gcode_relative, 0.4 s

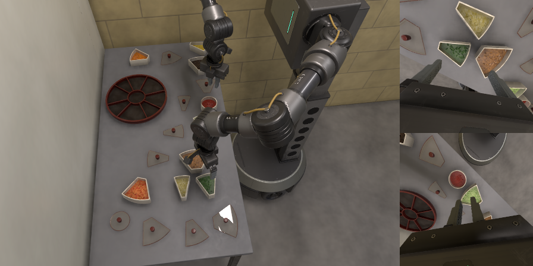R 407 63 225, -1 0 -100, -76 65 0, 20. L 510 394 136, 0 0 -100, 26 -97 0, 110. Base. Camera 639 958 1257, -10 -53 -84, -98 19 0

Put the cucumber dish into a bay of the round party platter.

T1 G91 G1 X21.3 Y13.4 Z-75.2 A0.3 B0.1 C-30.5 S20.4
